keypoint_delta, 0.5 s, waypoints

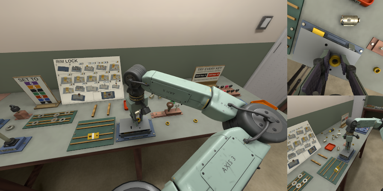R -28 420 340, 0 100 0, 83 0 56, 24. Base. Camera 490, 0 61 79, 100 0 0

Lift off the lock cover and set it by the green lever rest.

R338487527511499508487499491 B500500500
